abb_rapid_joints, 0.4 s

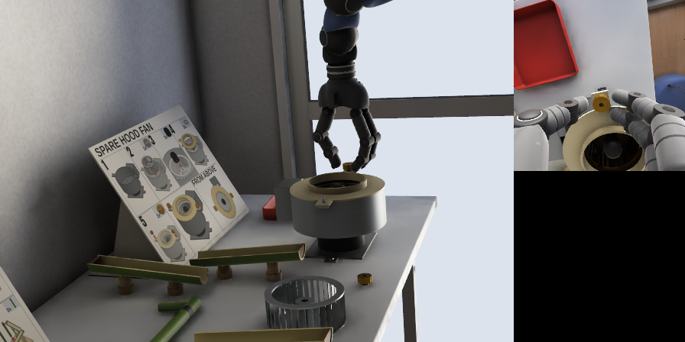R joints 133 45 -134 104 -73 24 -33, 750 -387 954, 0 -1 -100, -99 11 0, 32, tips 0 -28 176, 15 27 178, -15 27 178. Torso joints 540. Base. Camera 38 1237 1412, 48 -84 -26, -87 -48 -9
MoveAbsJ [132.9,45.4,-134.0,104.1,-72.8,24.4,-32.9], vmax, fine, tool0;
g_MoveTo 32.2;
Set_thumb [0.0,-27.8,176.4];
Set_index [15.2,26.8,178.1];
Set_middle [-15.2,27.0,178.1];
Set_torso [539.6];
Set_base [0.0,0.0,0.0];

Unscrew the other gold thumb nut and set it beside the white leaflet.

MoveAbsJ [130.7,46.8,-130.2,103.8,-75.9,23.2,11.3], vmax, fine, tool0;
g_MoveTo 32.6;
Set_thumb [0.0,-27.5,176.3];
Set_index [15.2,27.1,178.1];
Set_middle [-15.2,26.8,178.1];
